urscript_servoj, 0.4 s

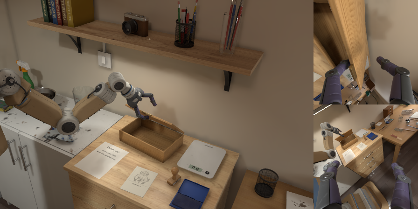R joints 91 34 -48 139 -74 -6 -114, 335 -22 372, 35 76 -54, 74 -58 -35, 126, tips 0 -74 146, 0 74 147. L joints 25 30 43 95 -2 -91 -150, 384 728 188, 39 54 -75, 10 78 62, 53, tips 0 35 146, 0 -34 146. Torso joints 527. Camera 935 -263 889, -40 76 -51, 88 48 3
servoj([1.5948, 0.5851, -0.8454, 2.4175, -1.2927, -0.1028, -1.9867]) # right
rq_move(0) # right
set_thumb([0.000, -0.074, 0.146]) # right
set_index([0.000, 0.074, 0.147]) # right
servoj([0.4282, 0.5188, 0.7438, 1.6615, -0.0373, -1.5836, -2.6255]) # left
rq_move(149) # left
set_thumb([0.000, 0.035, 0.146]) # left
set_index([0.000, -0.034, 0.146]) # left
set_torso([0.527])

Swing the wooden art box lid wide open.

servoj([1.5947, 0.5865, -0.8447, 2.4180, -1.2924, -0.1014, -1.9870]) # right
servoj([0.5835, 0.6653, 0.7698, 1.3573, -0.1032, -1.4537, -2.6836]) # left
rq_move(154) # left
set_thumb([0.000, 0.035, 0.145]) # left
set_index([0.000, -0.032, 0.146]) # left
